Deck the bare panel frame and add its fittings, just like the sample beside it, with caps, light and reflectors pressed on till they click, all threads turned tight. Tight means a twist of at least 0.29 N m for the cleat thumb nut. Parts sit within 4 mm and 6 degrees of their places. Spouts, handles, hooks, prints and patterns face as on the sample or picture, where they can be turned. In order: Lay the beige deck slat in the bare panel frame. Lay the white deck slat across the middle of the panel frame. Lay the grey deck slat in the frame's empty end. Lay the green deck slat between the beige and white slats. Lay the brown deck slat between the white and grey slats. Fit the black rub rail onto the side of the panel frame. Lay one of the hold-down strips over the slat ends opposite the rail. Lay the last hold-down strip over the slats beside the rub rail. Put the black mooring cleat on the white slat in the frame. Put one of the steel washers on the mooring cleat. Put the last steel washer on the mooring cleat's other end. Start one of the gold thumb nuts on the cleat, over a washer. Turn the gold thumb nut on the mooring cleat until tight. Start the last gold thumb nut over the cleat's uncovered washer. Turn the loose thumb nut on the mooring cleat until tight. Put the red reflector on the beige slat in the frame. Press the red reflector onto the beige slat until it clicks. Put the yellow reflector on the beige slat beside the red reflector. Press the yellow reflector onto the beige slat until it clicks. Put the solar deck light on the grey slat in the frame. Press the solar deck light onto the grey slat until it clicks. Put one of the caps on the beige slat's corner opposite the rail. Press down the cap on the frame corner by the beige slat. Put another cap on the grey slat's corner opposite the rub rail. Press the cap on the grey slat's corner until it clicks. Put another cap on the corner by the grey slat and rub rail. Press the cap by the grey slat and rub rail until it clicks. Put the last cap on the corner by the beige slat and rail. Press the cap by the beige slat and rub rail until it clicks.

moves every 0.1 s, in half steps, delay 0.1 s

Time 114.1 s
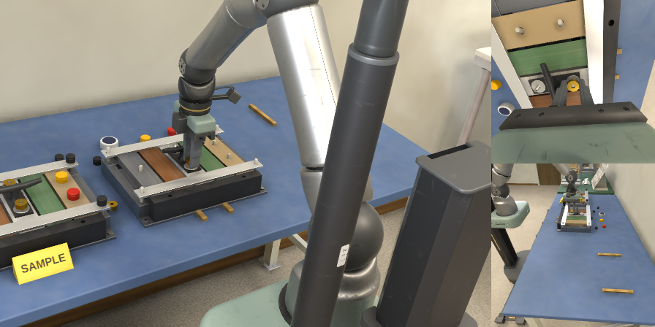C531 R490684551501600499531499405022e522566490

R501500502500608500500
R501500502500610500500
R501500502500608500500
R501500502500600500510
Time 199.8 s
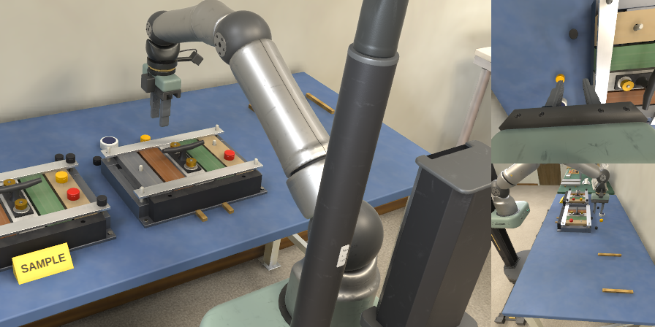C531 R464684594500600499555500417037e507604520

R476550517
R490534507
R498516501
hold
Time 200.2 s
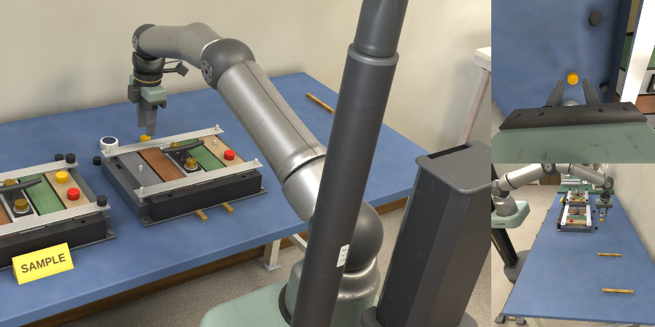C531 R460693597500600500555500417037e505612522

hold
hold
R500500500
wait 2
R500508500
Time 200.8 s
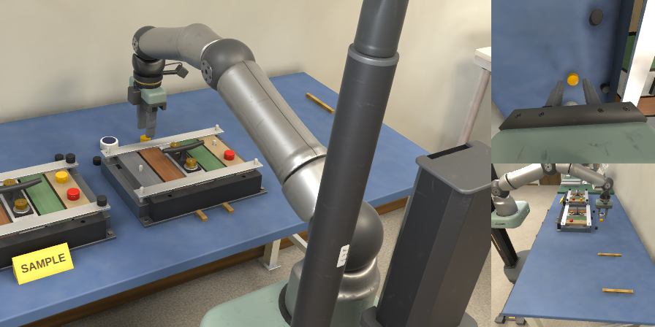C531 R460693597499600500555500417037e505612522

R500516500
R500522500
R500524500
R500522500
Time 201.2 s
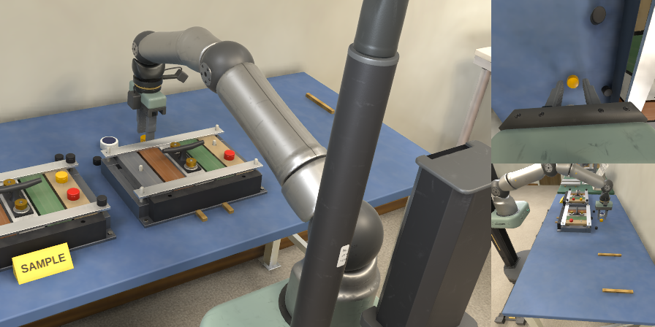C531 R460698597500600500555500417037e504614523

R500516500
R500510500
hold
hold
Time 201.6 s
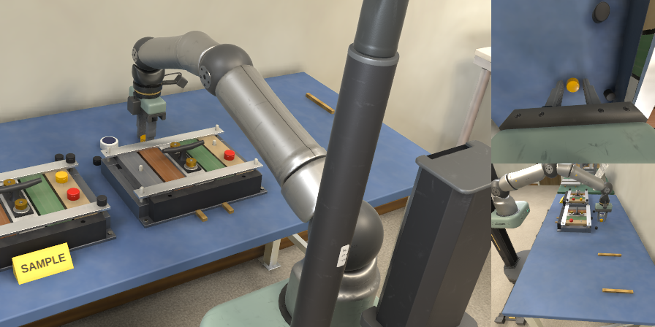C531 R460700597500600500555500417037e504615523

R500500500499500498473
hold
hold
hold
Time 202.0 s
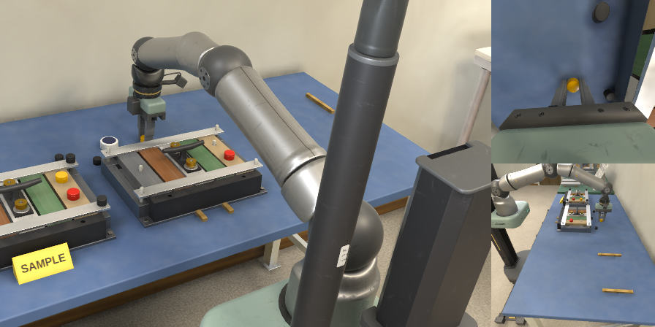C531 R460700597500600499555499417023e504616523

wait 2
R500486500
R500468500
R509442496
R523428491
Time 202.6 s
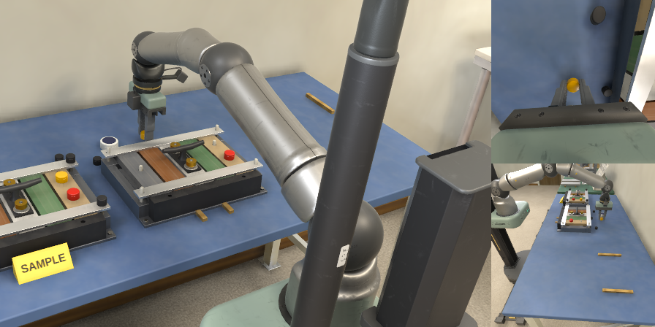C531 R460693597500600499555499417023e505611522

R551434478
R577454467e548402471
R591466462
R596476459
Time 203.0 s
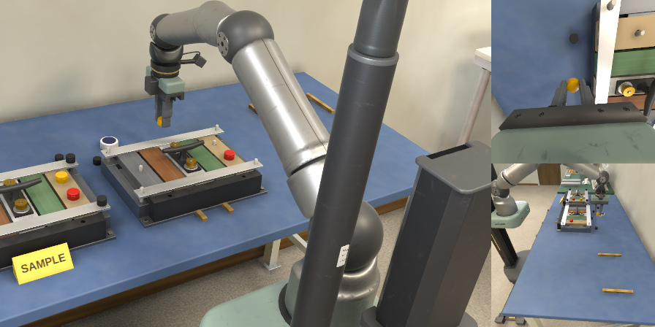C531 R475682591500600500555500417023e514591516

R596480459
R594482460
R588492462
R576506468
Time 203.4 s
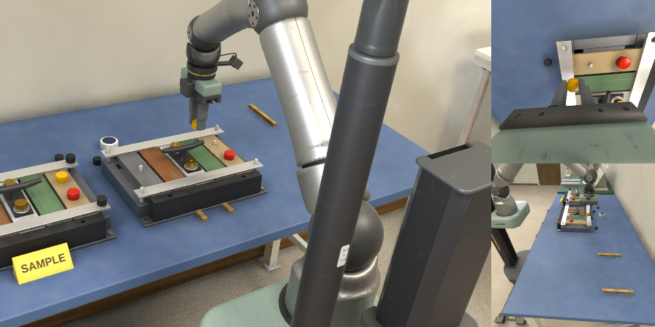C531 R496678582500600500555500417023e525577508

R548518481
R519524492
R503518498
hold
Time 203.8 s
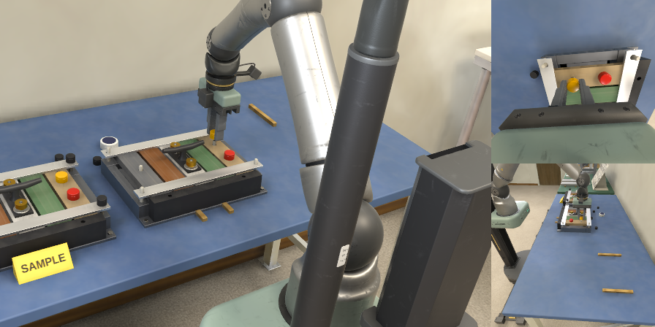C531 R502682580500600499555499417023e527576508

hold
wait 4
R500506500
R500510500
R500512500
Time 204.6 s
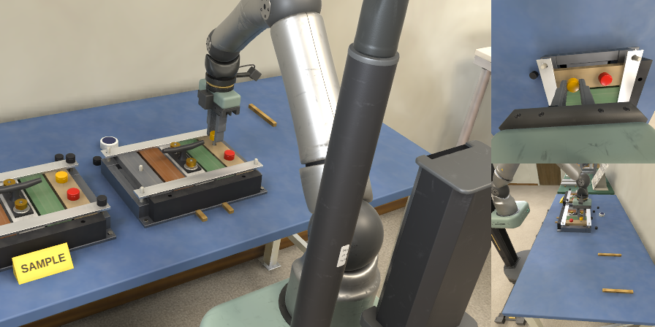C531 R502683580500600499555499417023e527576508

R500512500
R500514500
R500514500
hold
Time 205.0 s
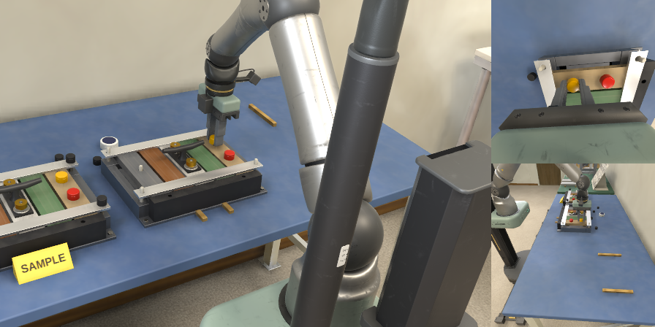C531 R502686580500600499555499417023e526577509

hold
R500504500500500500510
R500504500500500500508
hold
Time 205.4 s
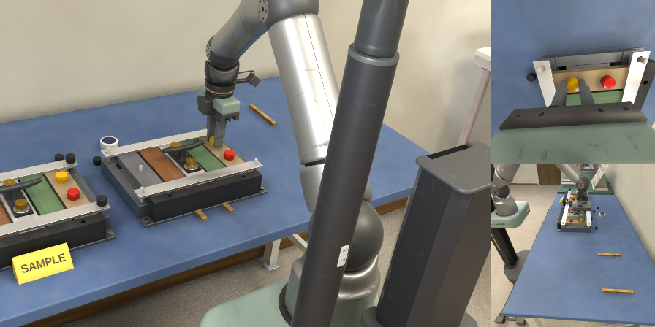C531 R502687580500600499555500417033e526577509

hold
R500496500
R500488500
R500480500
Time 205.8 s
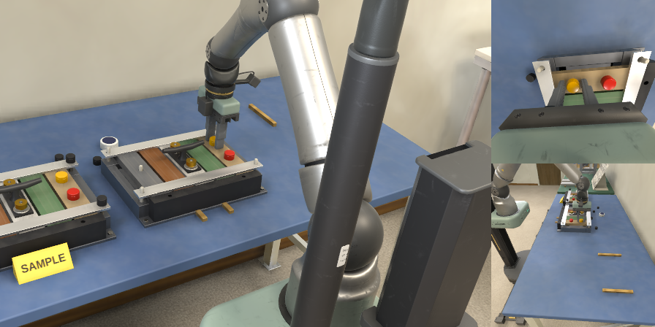C531 R502686580500600499555499417031e527577509

R500478500
R500482500
R500488500
R500496500500500500477
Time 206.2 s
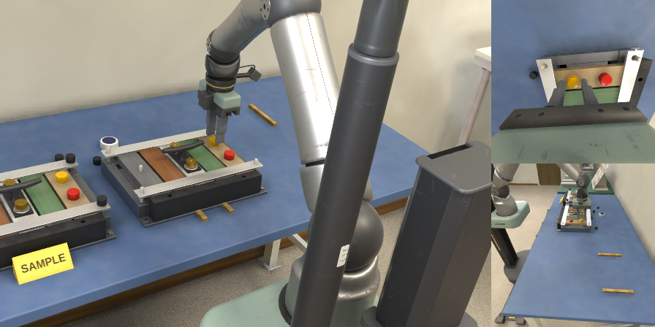C531 R502682580500600499555500417031e527575507

R500504500
R500510500
R500518500
R500522500
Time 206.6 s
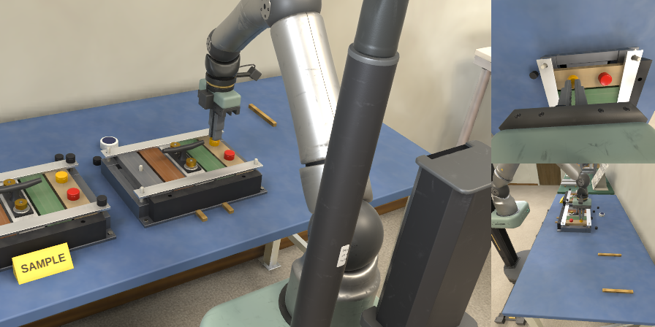C531 R502683580500600500555500417006e527576508

R500530500
R500538500
R500540500
hold
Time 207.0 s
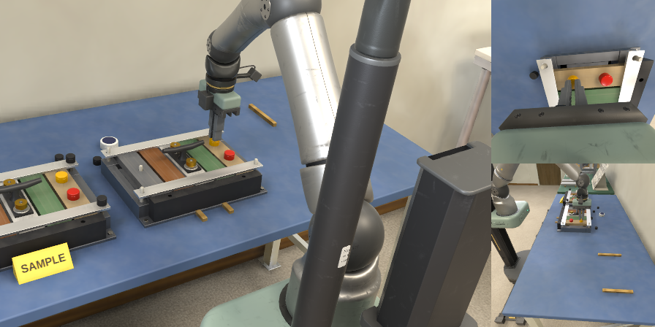C531 R502683580500600500555500417006e527576508

hold
R500522500
R496504501500500500504
R482476503
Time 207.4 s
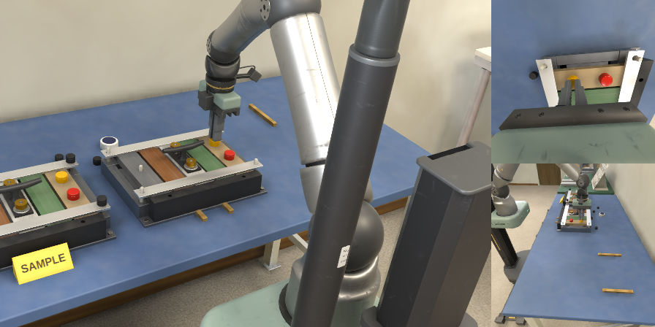C531 R502683580500600500555500417010e527576508

R459452505500500500509
R429468511
R403502515500500500510
R390520517
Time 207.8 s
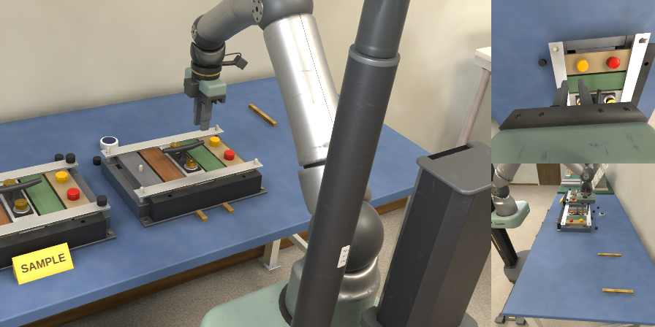C531 R488678582500600499555499416029e521579508

R390520514500500500509
R390520514
R390520514501500502510
R391522516
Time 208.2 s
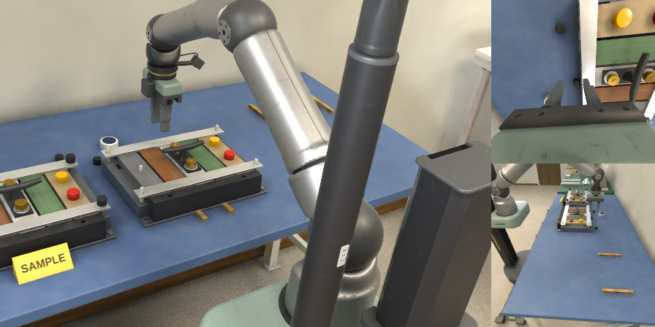C531 R463682585500600499555499416048e508593513

R393522515500500500507
R400530515
R414536514
R447536508
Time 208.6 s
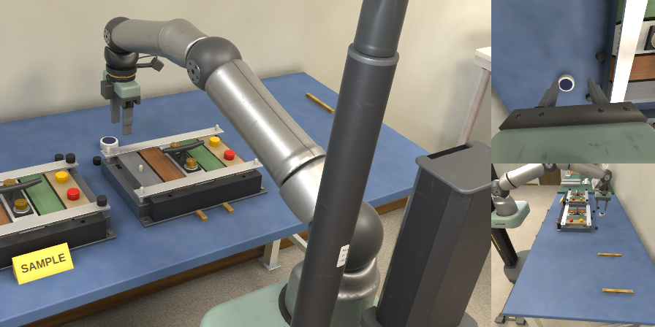C531 R442688588501600499555499416055e496616518

R478532503
R495516503
R500508503501500502500
hold
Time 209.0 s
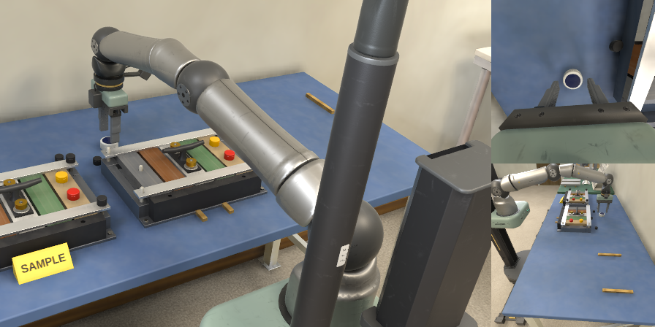C531 R439693588500600499555499416055e495622518

R500498500
hold
hold
hold
R500508500
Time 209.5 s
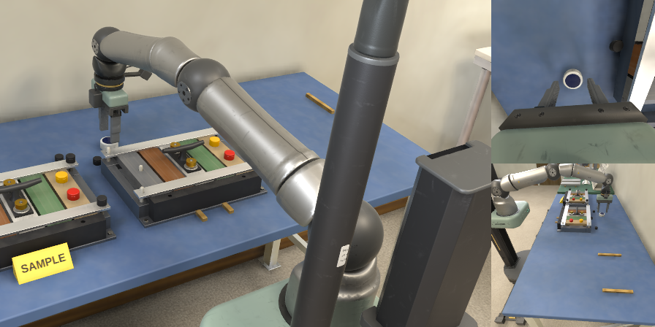C531 R439693588500600500555500416055e495621518

R498518501
R498524501
R500524500
R502522499
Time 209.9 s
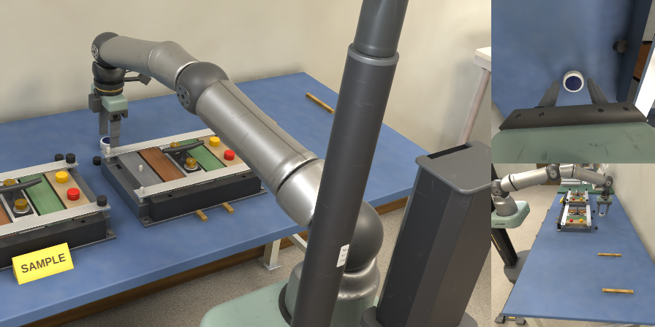C531 R439697588500600500555500416055e494623519

R500520500
R500512500
hold
hold
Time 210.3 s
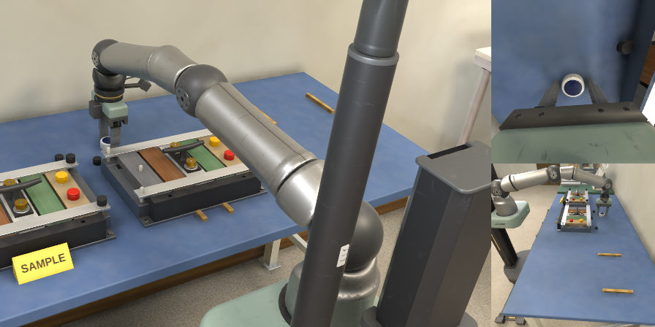C531 R439700588500600500555500416055e494624519

R498498501502500499474
hold
R500500500
hold
hold
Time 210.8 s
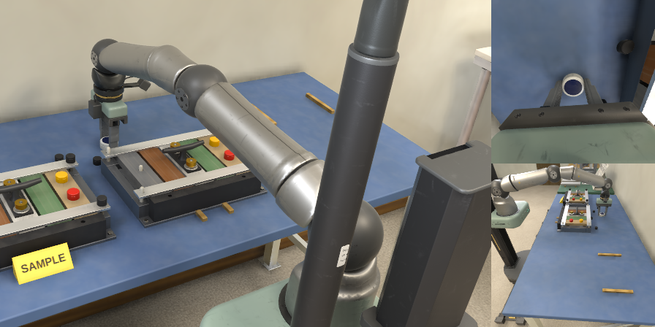C531 R439700588500600500555500416042e494624519

hold
R500486500
R502468499
R506440488
R513424474
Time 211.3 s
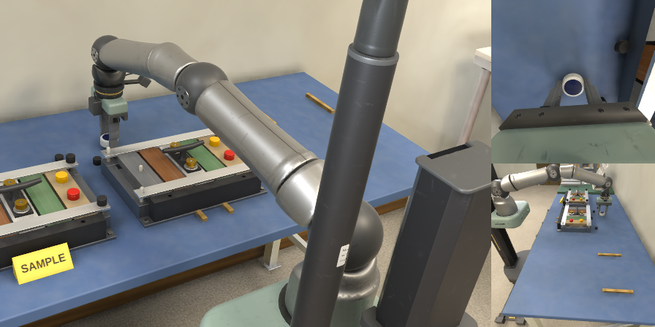C531 R439695588500600500555500416042e495618517

R526432450
R539458431
R549472416e537382444
R553478408
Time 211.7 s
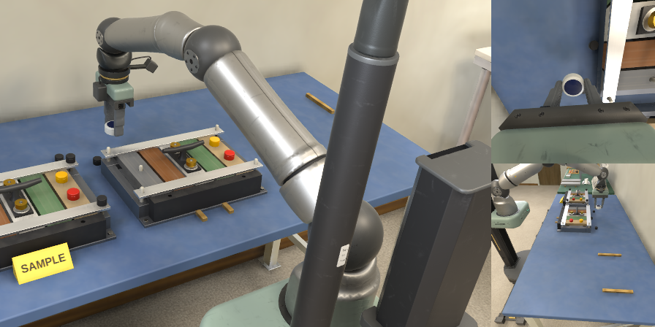C531 R446683576500600501555501416042e501593506

R554482403
R554482403
R553488408
R547500415
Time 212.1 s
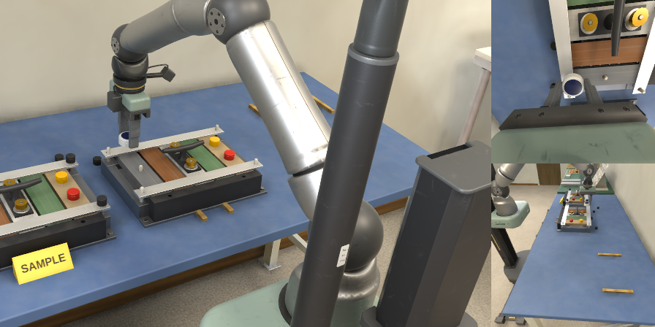C531 R458678555500600501555501417042e510574493

R534516441
R516526471
R504524492
hold
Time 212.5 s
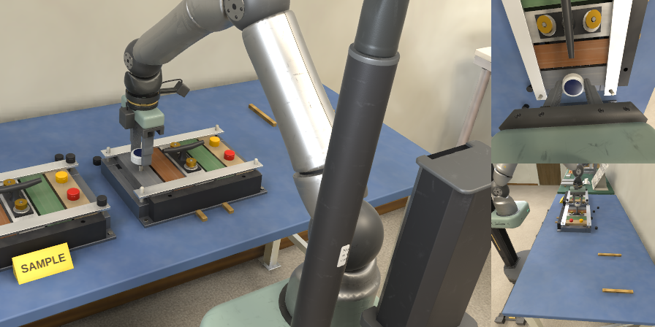C531 R464682545500600500555500416042e512570489

hold
hold
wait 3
R502504499
R502510499
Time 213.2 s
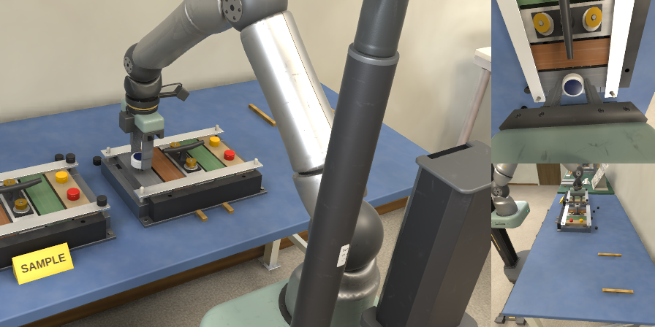C531 R464683545500600500555500416042e511571489

R500514500
R500516500
R500518500
R500524500
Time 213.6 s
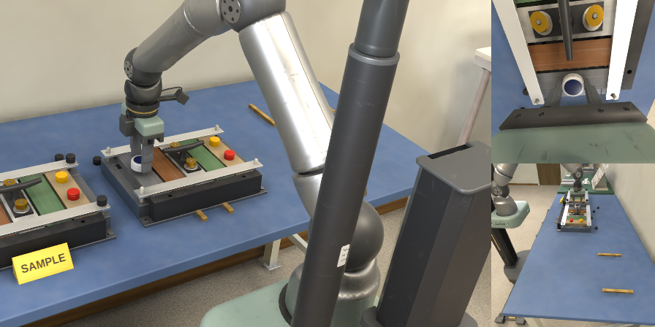C531 R464685545500600501555500416042e511571490

R500528500
R502532499
R502532499
hold
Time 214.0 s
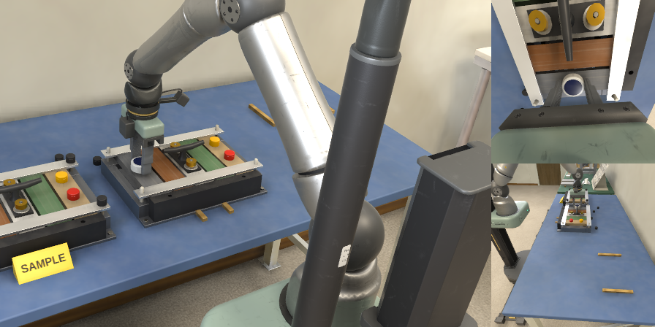C531 R464686545500600501555501416042e510572490

hold
hold
R502516499
R502504499
R502502499
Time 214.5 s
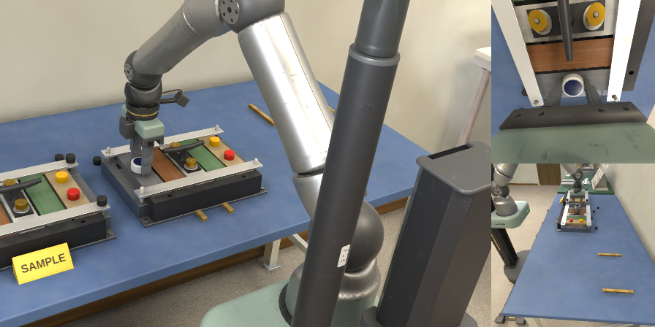C531 R464686545500600501555501416042e510572490

R500500500499500498510
R500500500499500498508
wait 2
R500498500
R500490500
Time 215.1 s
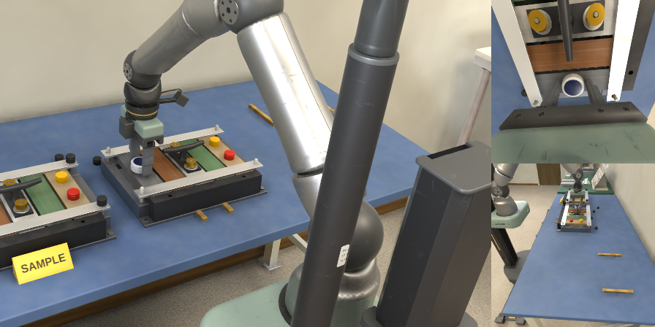C531 R464686545501600500555500416050e510572490

R501480502
R500476500
R500478500
R500486500
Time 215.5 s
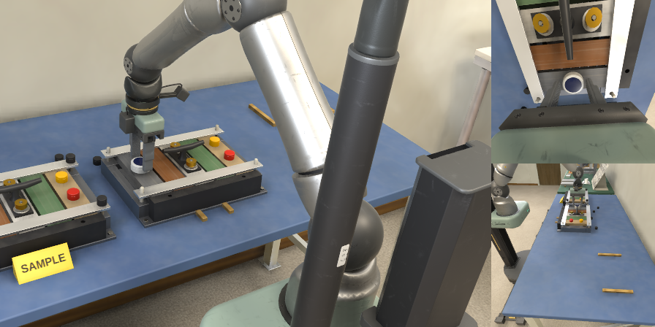C531 R464681545501600500555500416050e512570488

R500496500500500503475
R500506500
R500512500500500500500
R500520500
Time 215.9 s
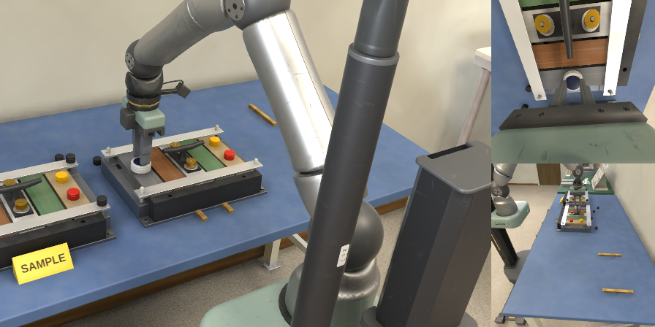C531 R464681545500600500555500416025e512570489

R500526500
R500536500
R500544500
R500546500
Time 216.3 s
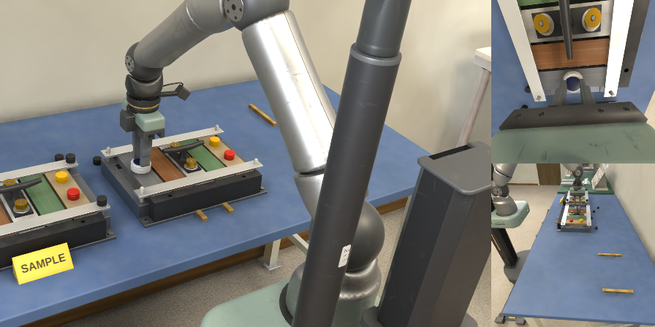C531 R464682545500600500555501416025e511571489

hold
hold
R500524500
R501506502
R502470506
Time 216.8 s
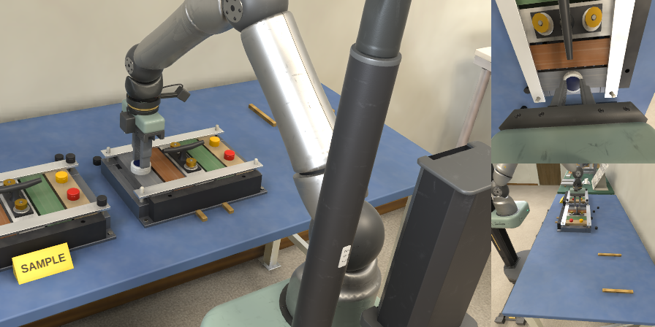C531 R464683545500600500555500416025e511571489

R507436517500500500503
R522442548
R536476582
R544500599
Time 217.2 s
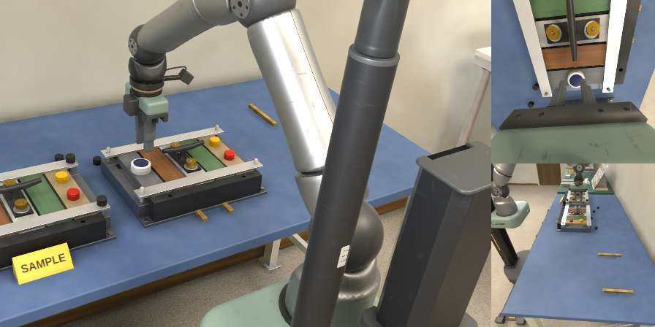C531 R467673552500600500555500417028e515570491

R544508599
R544514599
R545516601500500500503
R545514601
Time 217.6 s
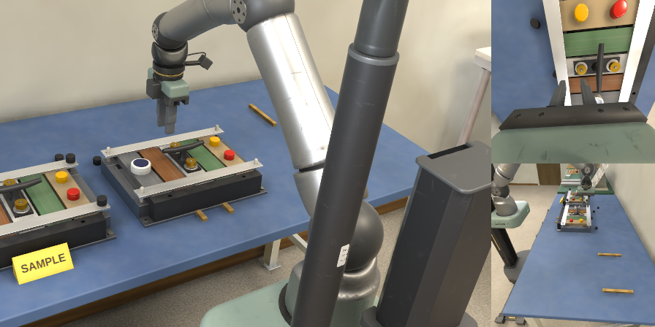C531 R476675574500600499555499417029e516579505

R544514599
R540522594
R537534587
R526556560
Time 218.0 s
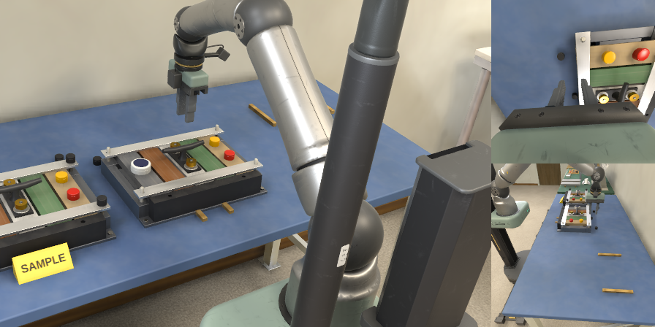C531 R485679596500600499555499417031e518592519

R514570534
R505562514503500500500
R500542503
R499518498
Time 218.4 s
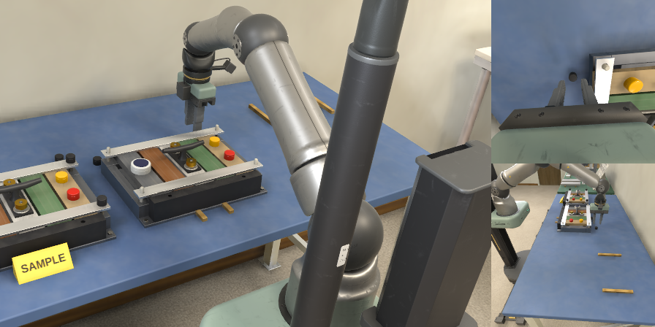C531 R488692603500600500555500417031e518600524

hold
R500500500
hold
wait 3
R500510500
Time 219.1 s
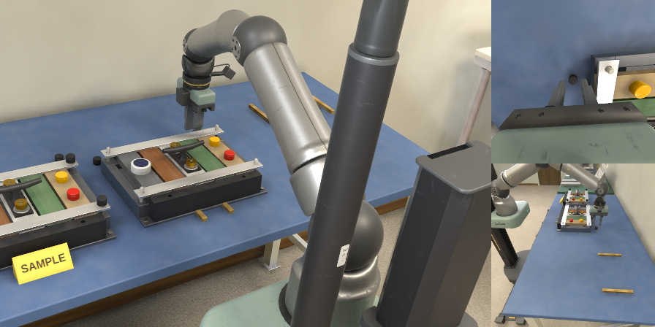C531 R488693602500600500555500417031e518600524

R500518500
R500524500
R500524500
R500520500e506510508
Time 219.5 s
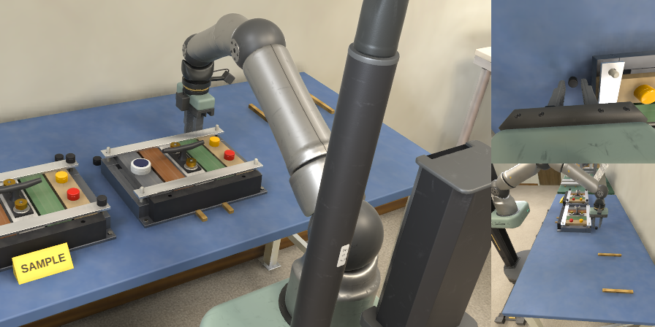C531 R488698602500600500555500417031e517602525

R500516500
R500510500
hold
R500500500
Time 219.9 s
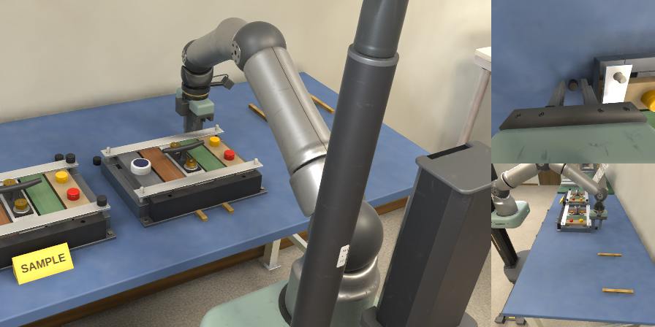C531 R488700602500600500555500417031e518603526

R501500502500500500477
hold
hold
hold
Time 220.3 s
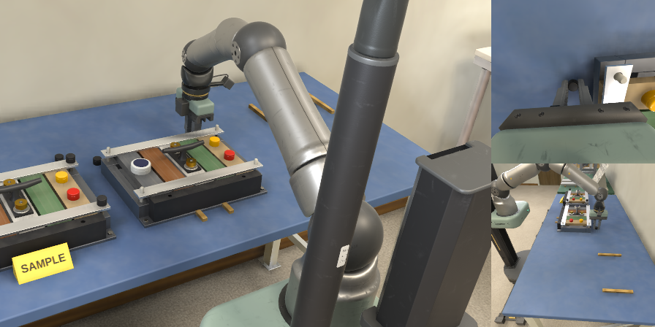C531 R488700603500600500555500417019e518604526

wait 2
R500488500
R502470499
R503444498
R508424497
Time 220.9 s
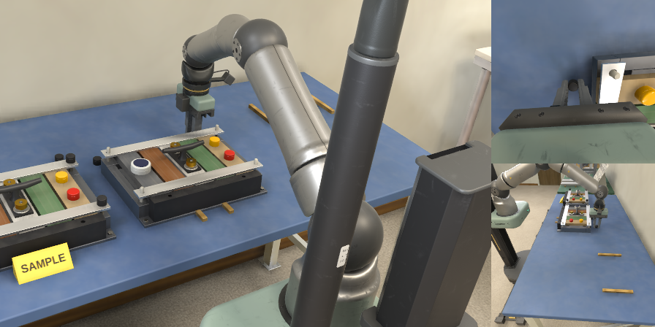C531 R489693602500600500555500417019e519600524

R525416487
R547422479
R562450473
R564484472
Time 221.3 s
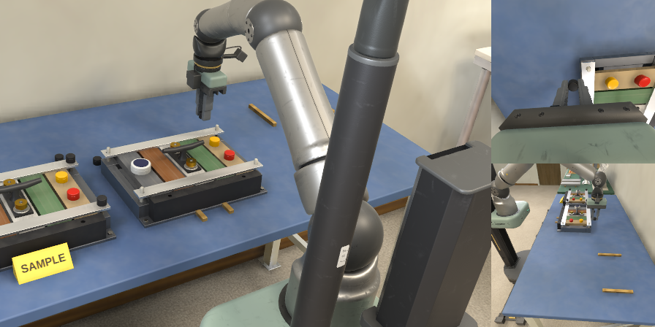C531 R498678598500600501555501417019e524587518

R543512481
R517522493
R502518499
hold
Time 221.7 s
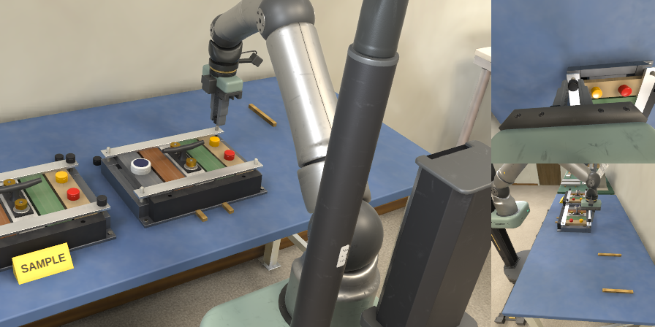C531 R503681596500600500555500417019e527585517

hold
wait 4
R500504500
R500510500
R500516500
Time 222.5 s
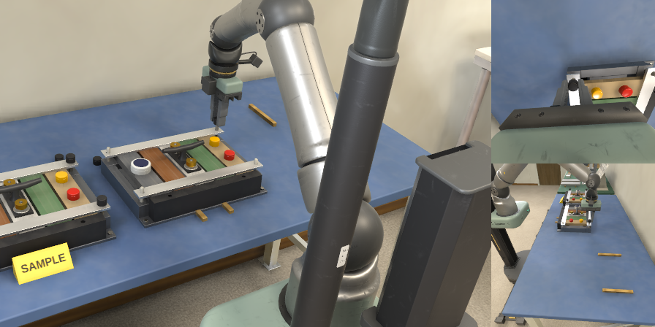C531 R503682596500600500555500417019e526585517

R500518500
R500520500
R500520500
R500524500
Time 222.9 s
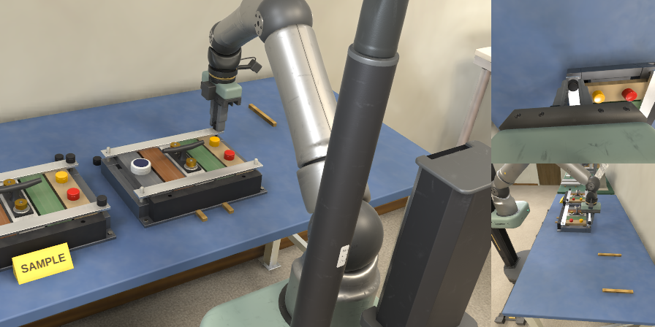C531 R503684596500600500555500417019e526586518

R500530500
hold
hold
R500514500
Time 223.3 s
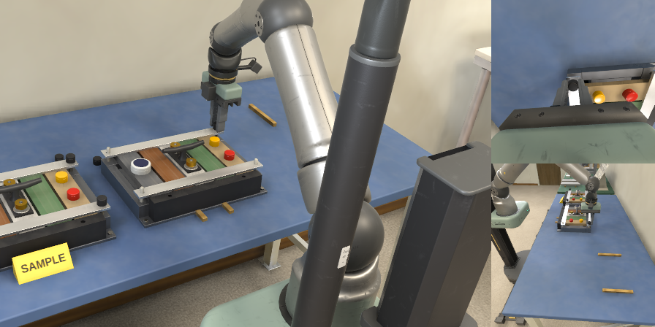C531 R503685596500600501555501417019e526587518

R500504500
R500500500
R500498500500500500510
R500498500500500500508
